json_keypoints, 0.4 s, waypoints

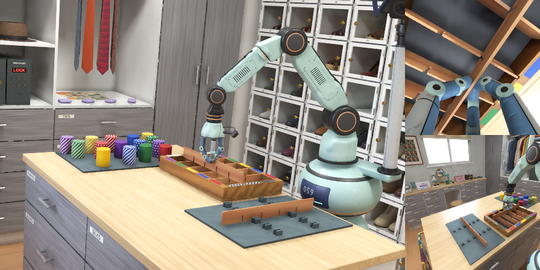R 435 -224 91, -3 2 -100, 100 -4 -3, 0, tips 0 -9 146, 4 4 146, -6 5 145. Base. Camera 1701 1334 601, -60 -77 -20, -80 59 10
{"arm": {"points": [438.9, -226.2, 211.1, 425.5, -223.8, 91.5, 445.4, -224.6, 90.9], "thumb": [0.0, -9.2, 145.9], "index": [4.3, 4.4, 145.5], "middle": [-5.6, 4.6, 145.0]}, "base": [0.0, 0.0, 0.000]}

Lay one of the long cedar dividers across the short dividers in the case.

{"arm": {"points": [438.7, -223.0, 172.5, 408.8, -221.7, 53.3, 461.9, -223.9, 51.8], "thumb": [0.0, 17.3, 127.6], "index": [-25.1, -14.6, 116.2], "middle": [24.1, -13.2, 116.8]}, "base": [0.0, 0.1, 0.000]}
